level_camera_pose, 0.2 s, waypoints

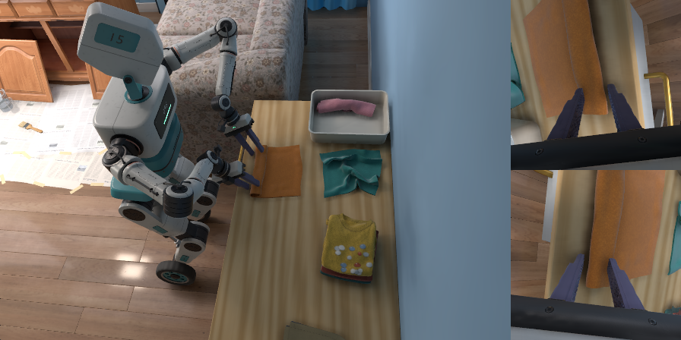R -182 1464 1034, 52 84 15, 86 -50 -12, 41. L -163 1465 1207, 45 84 -29, -86 50 12, 41. Base. Camera 1493, -9 79 60, 99 11 0
R454866508552584515586450488041 L459866552545584471414550512041 B500500500

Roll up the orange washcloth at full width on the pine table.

R454866509552584515586450488029 L459866552545584471414550512029
